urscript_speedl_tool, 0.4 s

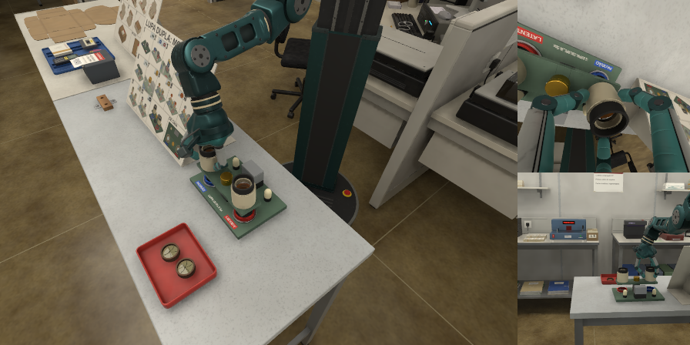R -113 485 514, -12 97 20, -52 -23 82, 50, tips 0 -33 152, 29 17 152, -29 17 152. Base. Camera 588, 1 73 69, 100 -1 0

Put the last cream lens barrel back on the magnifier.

speedl(in_tool([0.001, 0.002, -0.010, 0.00, -0.30, 1.29]), a=5)
rq_move(195)
set_thumb([0.000, 0.000, 0.000])
set_index([0.000, 0.000, 0.000])
set_middle([0.000, 0.000, 0.000])
set_base([0.000, 0.000, 0.000])
